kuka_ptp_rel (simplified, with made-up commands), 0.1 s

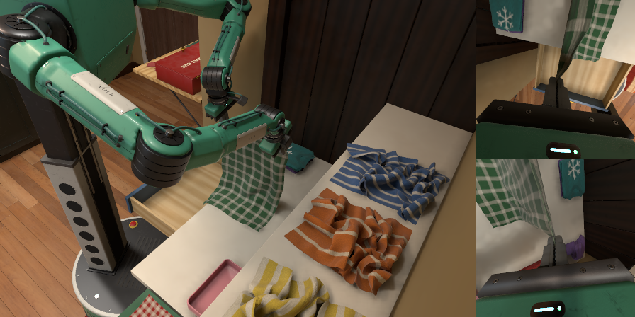R joints 73 26 -97 87 75 -43 -88, 655 0 1098, 24 47 -85, 40 75 53, 2. L joints 73 30 -105 118 60 -90 65, 441 121 1083, 11 21 -97, -46 -86 -24, 2. Torso joints 926. Base. Camera 649 -884 1812, -12 75 -66, 98 18 3

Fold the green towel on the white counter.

R: PTP_REL {A1 -1.20, A2 -1.84, A3 0.21, A4 -2.84, A5 0.14, A6 1.31, A7 -1.20}
R: GRIP(0.4)
L: PTP_REL {A1 -0.62, A2 0.80, A3 -0.85, A4 -1.20, A5 -1.57, A6 0.83, A7 -1.07}
L: GRIP(0.2)
